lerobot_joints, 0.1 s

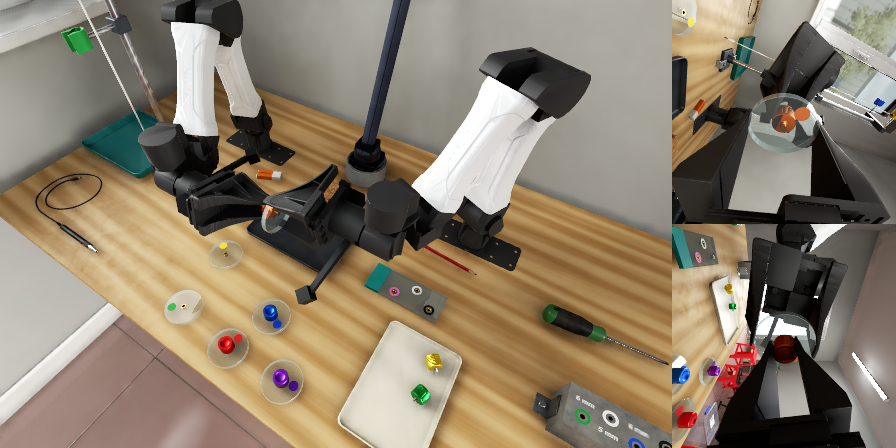R joints 22 13 131 -56 22 78, 339 -2 189, 0 100 1, -24 -1 97, 24. L joints 24 -3 149 -55 24 -78, 345 19 190, -1 -100 0, 21 -1 98, 69. Camera 618 312 634, -53 -35 -77, -54 84 -1
{"right_j1.pos": 21.6, "right_j2.pos": 13.4, "right_j3.pos": 131.4, "right_j4.pos": -56.1, "right_j5.pos": 21.8, "right_j6.pos": 77.6, "right_grip.pos": 32, "left_j1.pos": 24.3, "left_j2.pos": -3.2, "left_j3.pos": 148.6, "left_j4.pos": -54.7, "left_j5.pos": 23.7, "left_j6.pos": -78.3, "left_grip.pos": 92}

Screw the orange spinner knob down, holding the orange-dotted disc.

{"right_j1.pos": 21.6, "right_j2.pos": 15.9, "right_j3.pos": 132.4, "right_j4.pos": -60.4, "right_j5.pos": 22.1, "right_j6.pos": 94.8, "right_grip.pos": 18, "left_j1.pos": 24.3, "left_j2.pos": -1.3, "left_j3.pos": 150.0, "left_j4.pos": -56.9, "left_j5.pos": 23.7, "left_j6.pos": -96.4, "left_grip.pos": 78}
